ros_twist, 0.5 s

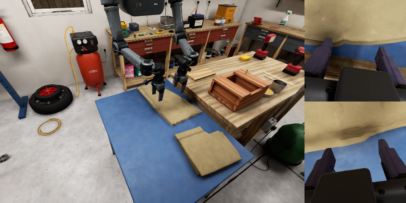R 445 -117 112, 0 0 -100, 100 0 0, 76. L 444 80 113, 0 0 -100, -100 0 0, 76. Base. Camera 1084 -565 747, -63 40 -66, 51 86 4

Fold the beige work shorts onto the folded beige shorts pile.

right_twist: {linear: {x: 0.000, y: 0.000, z: -0.083}, angular: {x: 0.00, y: 0.00, z: 0.00}}
right_gripper: {position: 0.076}
left_twist: {linear: {x: 0.001, y: 0.000, z: -0.083}, angular: {x: 0.00, y: 0.00, z: 0.00}}
left_gripper: {position: 0.076}
cmd_vel: {linear: {x: 0.000, y: 0.000}, angular: {z: 0.000}}
